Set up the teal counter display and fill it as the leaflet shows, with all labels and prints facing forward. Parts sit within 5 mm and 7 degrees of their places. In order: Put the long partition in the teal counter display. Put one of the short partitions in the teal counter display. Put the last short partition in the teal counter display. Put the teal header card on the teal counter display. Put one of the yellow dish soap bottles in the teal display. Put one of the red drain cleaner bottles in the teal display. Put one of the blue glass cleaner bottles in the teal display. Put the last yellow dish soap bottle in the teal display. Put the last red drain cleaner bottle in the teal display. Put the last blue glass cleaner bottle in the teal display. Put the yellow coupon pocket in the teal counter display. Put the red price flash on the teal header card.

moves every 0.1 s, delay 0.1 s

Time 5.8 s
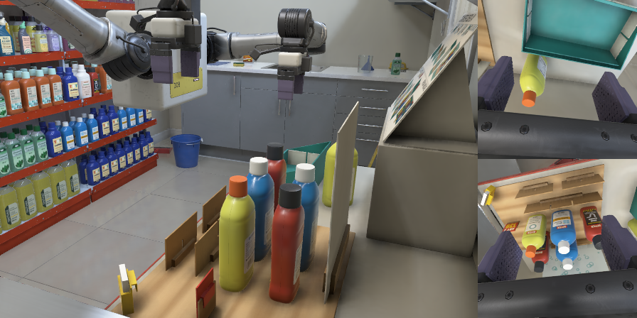C519 R469531456500600500537500593094e387480452 L534551523500600500537500593094e557517601

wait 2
R499502498500499500500
R498505496501498499500
R496508494501497499500
R495511492501495499500
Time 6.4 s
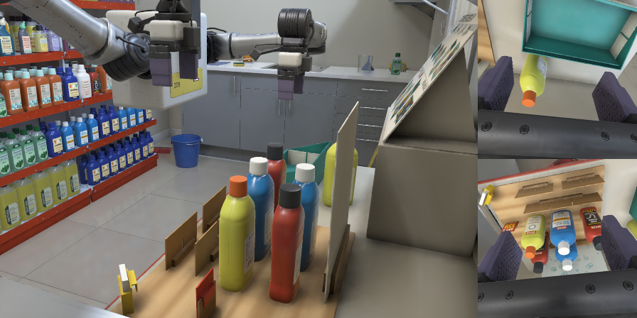C519 R468533455501600501535499594094e386483452 L534551523500600500537500593094e557517601

R495515491502493498500
R495519490502491498500e491524492
R495522491502490498500e492527491
R497525492503488497500e493531490
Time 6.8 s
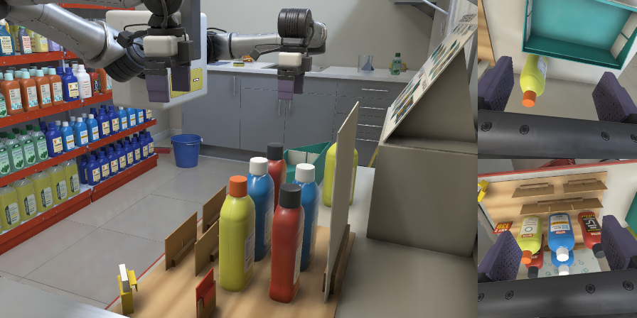C519 R466541451504600505523495597094e382492448 L534551523500600500537500593094e557517601

R499528493503486497500e496532490
R502531495502484498500e500534488
R505533498502481498500e503533488
R509534501501479497500e507533488
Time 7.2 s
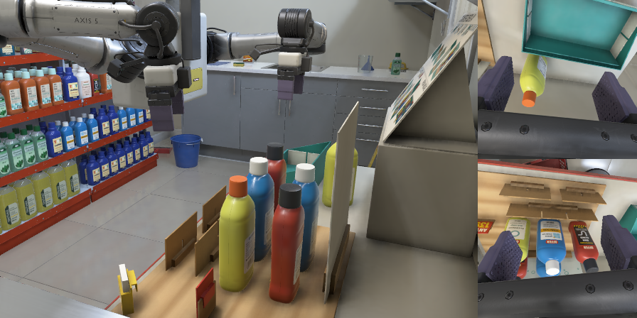C519 R466554448506599510498490599094e382507444 L534550523500600500537500593094e557517601

R511534504501478497500e511534488
R514532507500476498500e516532487
R517530508499475498500e520528487
R519528510498475498500e522524487
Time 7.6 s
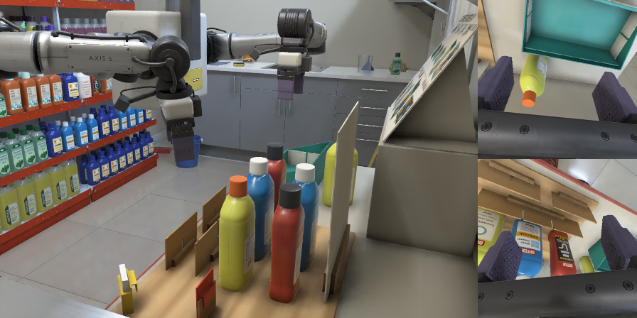C519 R472569451505599513462490592094e388520438 L534550523500600500537500593094e557517601

R519526511498475498500e524520488
R518522512497475499500
R518519511496475499500
R517516510496477499500e525509493 Le499500500
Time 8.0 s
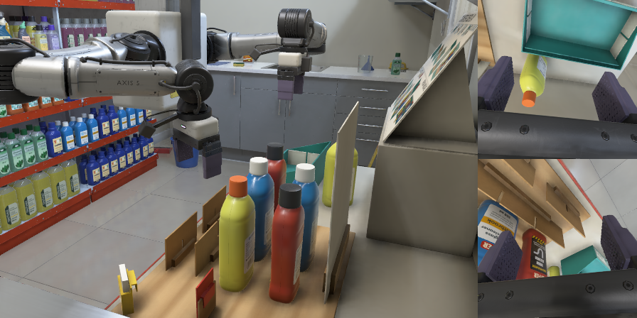C519 R480579456503599510430495572094e399528434 L534551523500600500537500593094e557517601

R515514509495479500500e524504494 Le499500500
R513510507495481500500e522502494
R511508506496483500500e519501495
R509507505496486500500e516500497
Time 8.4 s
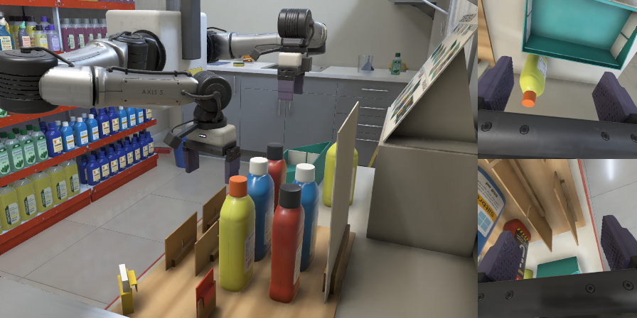C519 R486584459501600504412499548094e409530432 L534551523500600500537500593094e557517601

R507505503497489500500e512500498
R504503502498492501500e508499498
R502502501498496501500e506499499
hold
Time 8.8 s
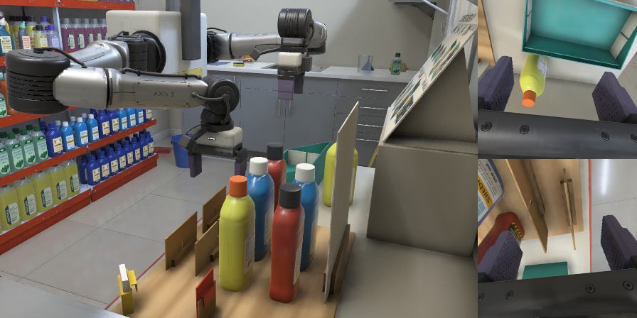C519 R488585460500600500407500537094e413529431 L534550523500600500537500593094e557517601

hold
hold
R502502499500500499460 L502500511500504500500
R505504498500500499460 L505501524500508500500
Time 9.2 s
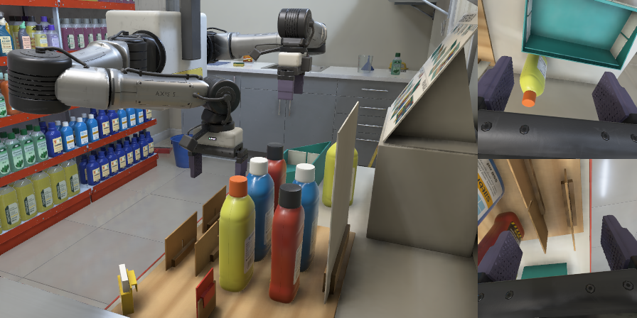C519 R489586460500600500407500537094e413529431 L534551525500600500540500592094e558517602

R506506499501500500460 L508501539500512500500
R506506499 L511502550500516500500
R506505498 L512502556500519500500
R506505498500500500460 L512502559500520500500
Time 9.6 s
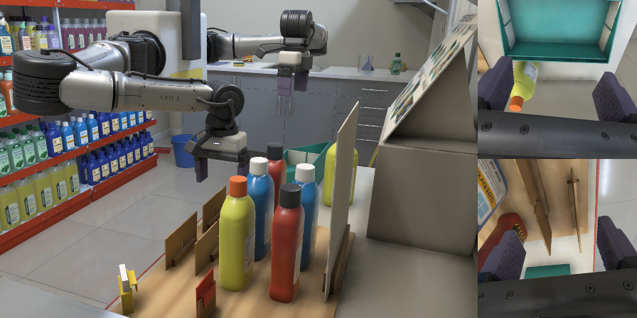C519 R491588459500600501407500537076e416530431 L538551545500600499559500581094e563520622

R506505498500500500460 L512502560501519500500e503504563
R506505498500500500463 L512502560501519501500
R506505498 L512501560501520501500
R506505498 L513502560501520500500
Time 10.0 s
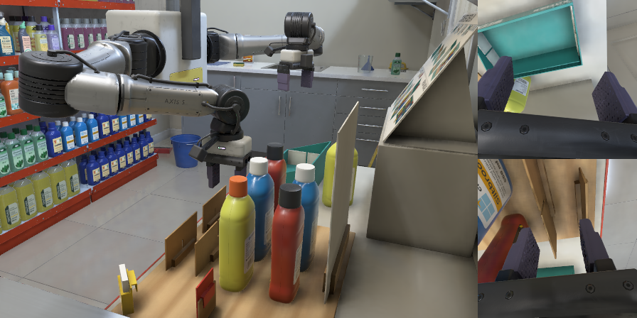C519 R494590458500600501407500537040e418531430 L544552571500600499580500560094e562523649

R506505498 L512502560501520500500
R507505497 L512502561500520500500
R506506497 L512502560500520500500
R505508498 L512502560501520500500
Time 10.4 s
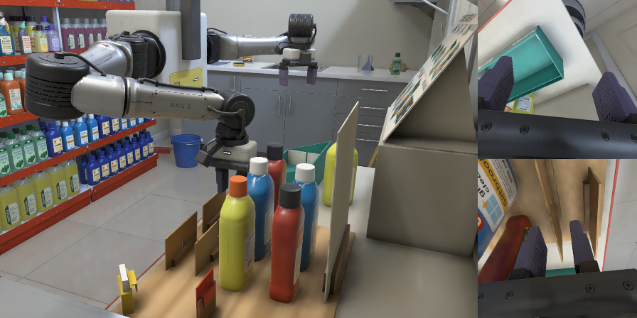C519 R497592457500600501407500537030e420531430 L548553594500600499593500537094e556525670

R503514499 L512501557501519500500
R503520499500500500470 L511501552501517500500
R501522500 L508501540501513500500
R501520499 L506501527500508500500
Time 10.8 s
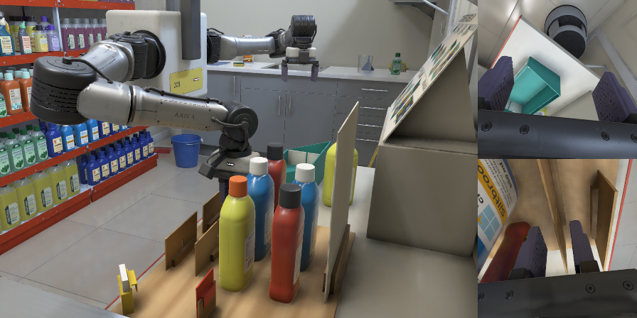C519 R498600457500600501407500537030e423534430 L553553619500600500600500509094e539527697

R500512499 L503500512500504500500
L501500503
hold
hold
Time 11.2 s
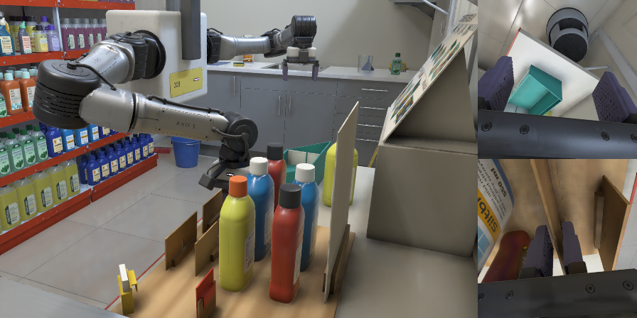C519 R498603457500600501407500537006e424535430 L554553622500600500600500505094e536527699

hold
hold
R500490500
R501481503
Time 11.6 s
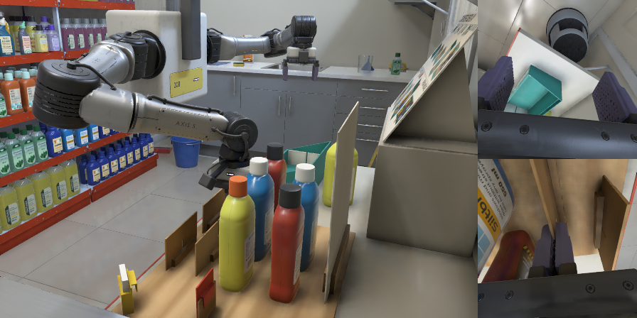C519 R498602457500600501407500537002e423534430 L554554622500600500600500505094e536527699

R503476514
R505474526499500500500
R509470537e521491499
R512468544e533488501
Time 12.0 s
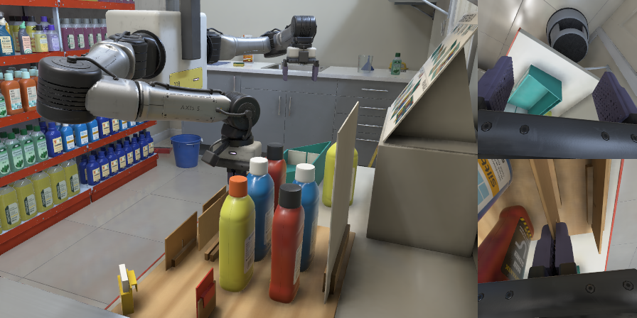C519 R500590467501600499407501537002e428532430 L554554622500600500600500505094e536527699

R517468546500500501500e542491503 Le499497501
R522471545500501501500e549491506
R528477546e556492511
R532483546
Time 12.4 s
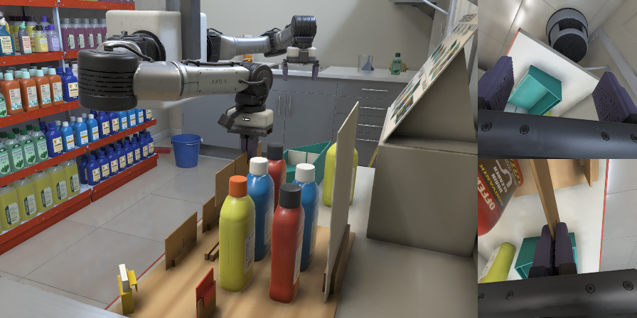C519 R509578487500600499407500538002e449527433 L554554622500600500600500505094e536527699

R533490548500500500500
R532496550499501500500
R531500551
R530502551e554499534
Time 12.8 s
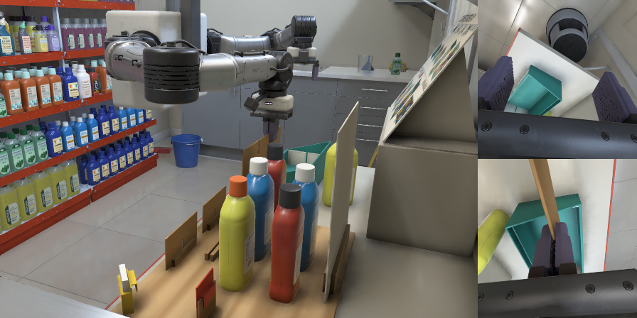C519 R523575508499600498408500539002e475527444 L554553622500600500600500505094e536527699

R530503551500500500500e551499537
R531503550e548501540
R531503550500501500500e543502542
R530504550e539503544
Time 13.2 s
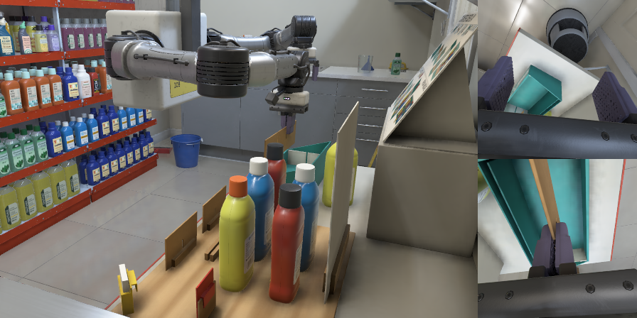C519 R537576530498600497408500539002e496527461 L554554622500600500600500505094e536526699

R529507548499501500500e535503545
R526510543
R517515528
R507518512
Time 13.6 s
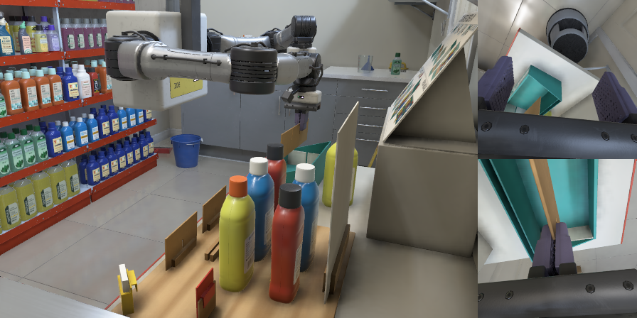C519 R547581548498600496408500540002e508529479 L554553622500600500600500505094e536527699

R502513502
hold
hold
hold
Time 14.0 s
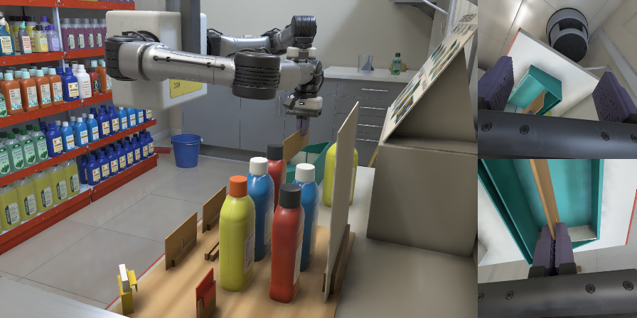C519 R548584549498600496408500540002e509532479 L554553622500600500600500505094e536527699

hold
R500502499
R500505500
R500506501
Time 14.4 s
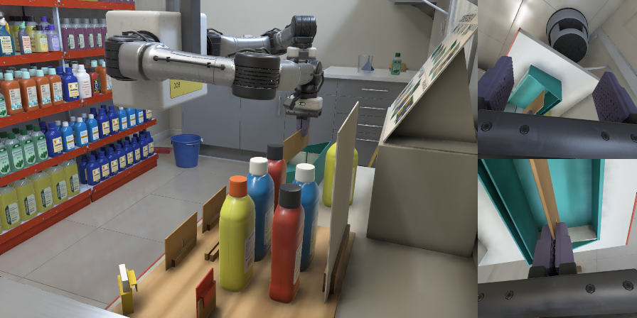C519 R548585549498600496408500540002e508532479 L554554622500600500600500505094e536527699

R500505501501500500500
R501504502
R501503503
R501503503
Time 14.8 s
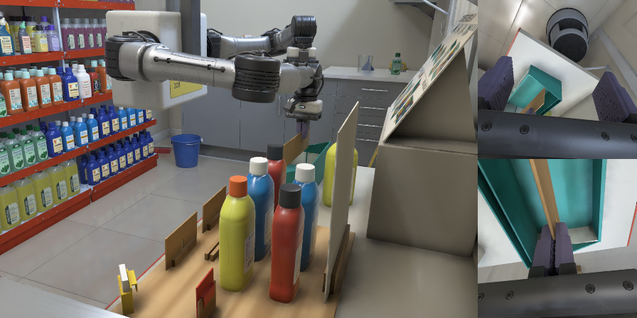C519 R548587550498600497408500540002e509533480 L554554622500600500600500505094e536527699

R500504501501500499500
R500505499503500498500
R499505498503500498500
R499505498
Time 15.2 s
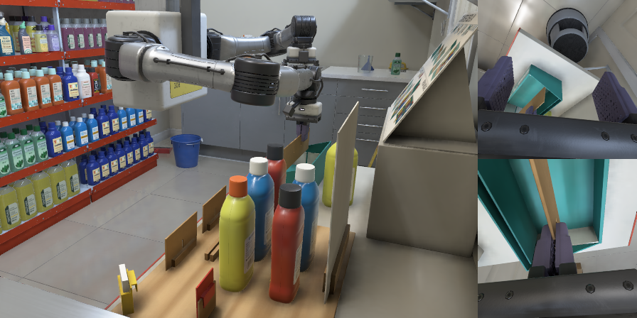C519 R548589549500600500408500540002e508535478 L554554622500600500600500505094e536527699

R500505500501500500500
R501505500
R500505500
R500506500
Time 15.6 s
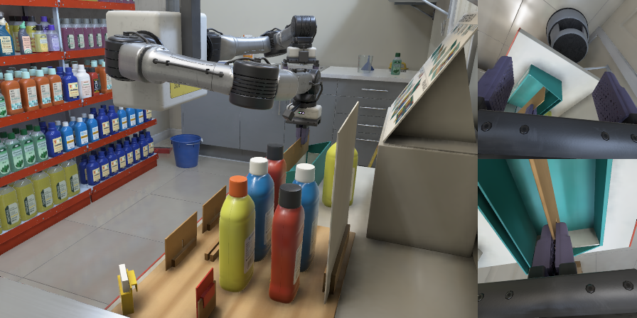C519 R548591549500600501408500540002e507536478 L554553622500600500600500505094e536527699

R500506500
R500505500
R500505500
hold
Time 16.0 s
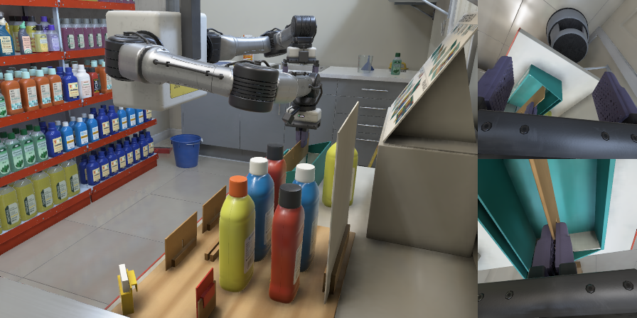C519 R548593549500600501408500540002e507538478 L554554622500600500600500505094e536527699

R500501500
hold
hold
R500508500
R500516500
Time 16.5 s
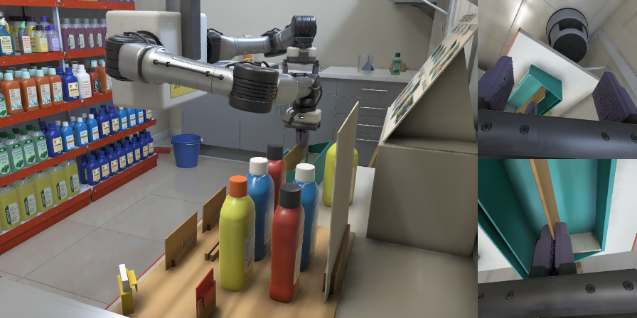C519 R548595549500600501408500540002e507539479 L554553622500600500600500505094e536527699

R499520500
R500519500
R500514500
R500508500
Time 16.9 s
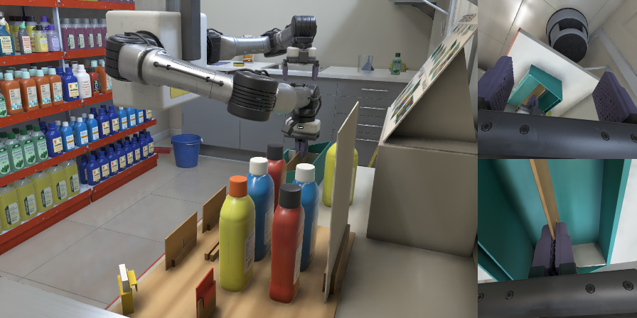C519 R548603549500600501408500540002e507544479 L554554622500600500600500505094e536527699

R500505500
R500504500500500500520
hold
R500501500
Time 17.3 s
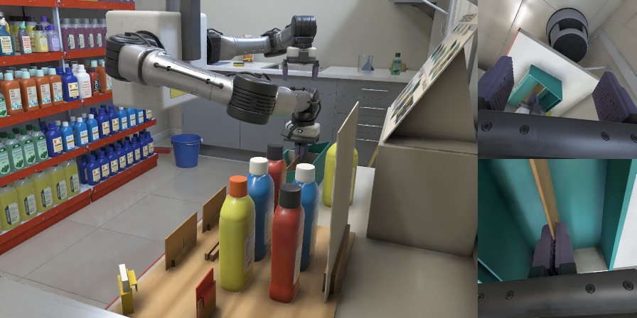C519 R548604549500600501408500540005e507545479 L554554622500600500600500505094e536527699

hold
hold
hold
R500498500
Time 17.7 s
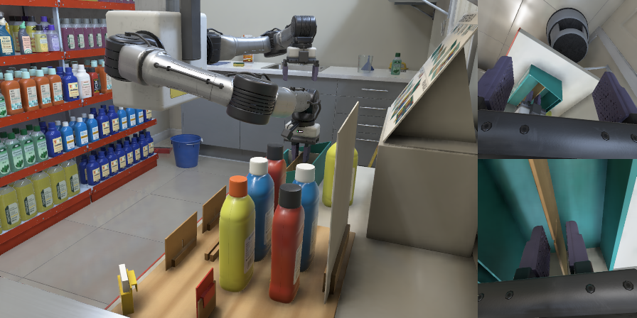C519 R548604549500600501408500540022e507545479 L554554622500600500600500505094e536527699

R500489500e502490500
R499479498500500500508
R493474490
R484475480
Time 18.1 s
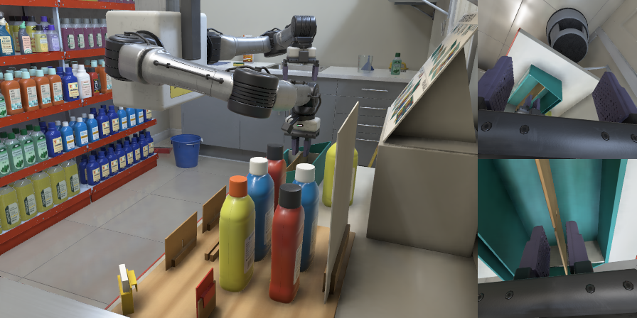C519 R547597548501600501408500540024e506540477 L554553622500600500600500505094e536527699

R474482468
R468490459500499500500
R466494455
R465495455499499501500e462491459
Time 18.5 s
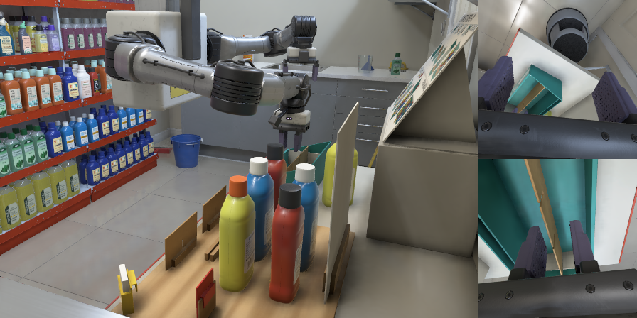C519 R534591532501600501408501540030e494536460 L554554622500600500600500505094e536527699

R465495455
R465495456
R465495455500499501500
R465495455
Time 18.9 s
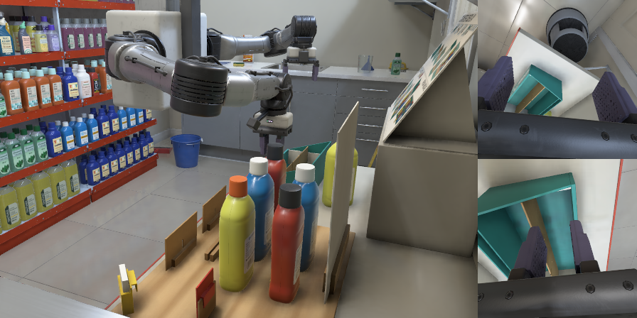C519 R519589512500600501408500539030e474533444 L554554622500600500600500505094e536527699

R465497455
R465499455e441494476
R465503455499499500500e437495479
R465506456e436497484
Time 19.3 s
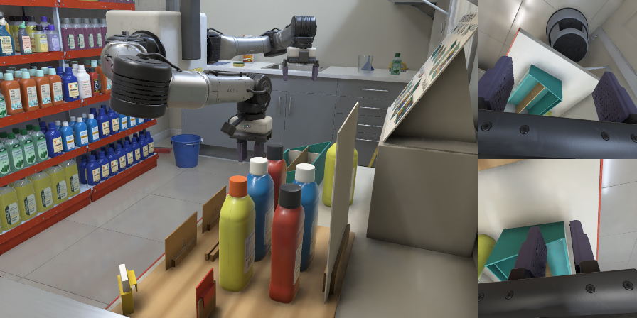C519 R504588493501600500407500538030e448531433 L554553622500600500600500505094e536526699

R466509458
R469510461500499501500
R476508470
R485506480
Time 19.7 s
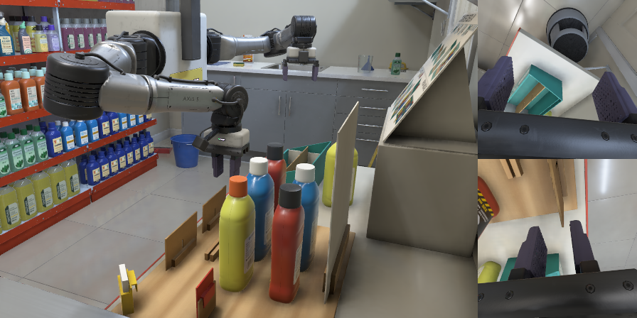C519 R490592476500600501407500537030e425531430 L554554622500600500600500505094e536527699

R493503490
hold
hold
hold
R500507500
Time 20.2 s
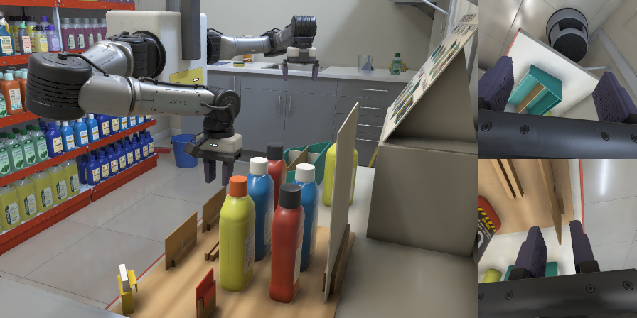C519 R489593474500600500407500537030e421531430 L554553622500600500600500505094e536527699

R500514500
R501518500
R501519500
R500518500
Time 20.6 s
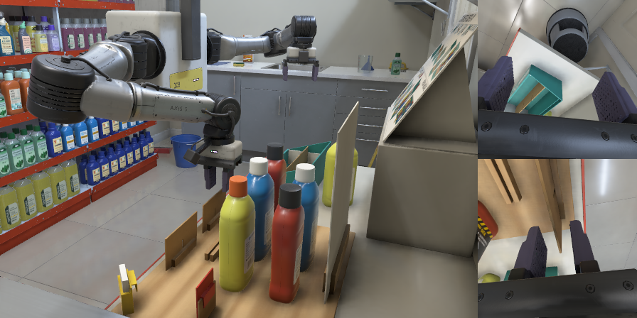C519 R489599474500600500407500537030e423533430 L554554622500600500600500505094e536527699

R499514500499500500470
R499508500
hold
hold
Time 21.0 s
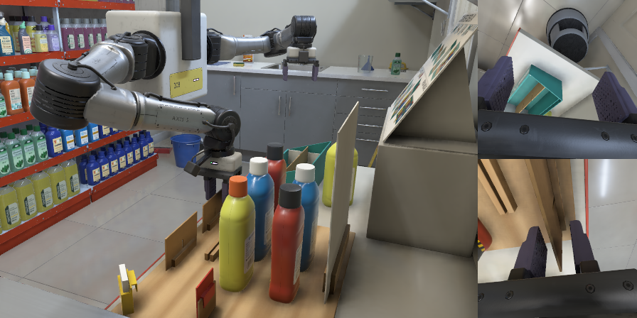C519 R489604474500600499407500537022e423535430 L554553622500600500600500505094e536527699

hold
hold
R500499500
R501491501
